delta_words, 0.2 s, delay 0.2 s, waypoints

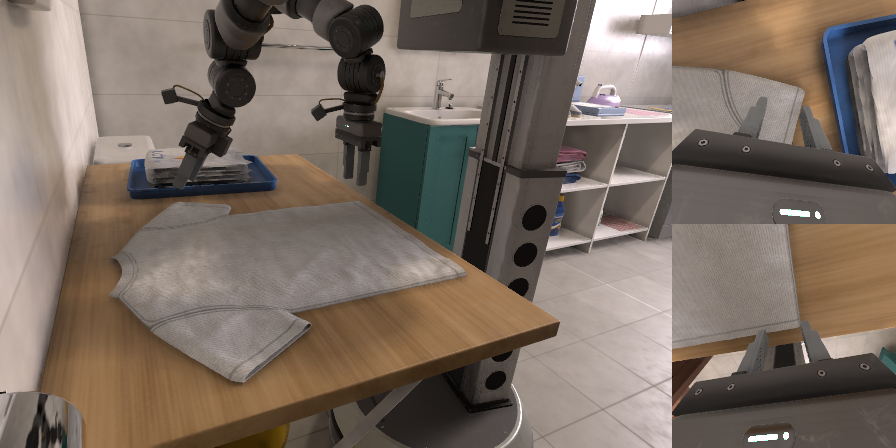R 53 247 892, 0 100 0, -46 0 89, 46. L -280 245 813, -47 88 3, 7 0 100, 46. Base. Camera 318, 2 37 93, 100 -5 0

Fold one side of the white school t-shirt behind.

R left 4 away 20 cw 4 L left 10 away 40 cw 1 B500500535
